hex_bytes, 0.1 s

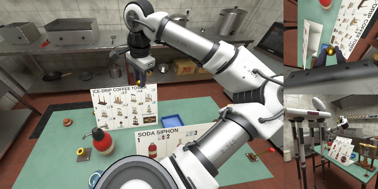R -8 283 347, -1 100 0, -61 -1 79, 28. Base. Head -7 46. Camera 1476, 0 72 70, 100 0 0

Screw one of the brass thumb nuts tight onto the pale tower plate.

6EB722802800800800FE0800800800800800
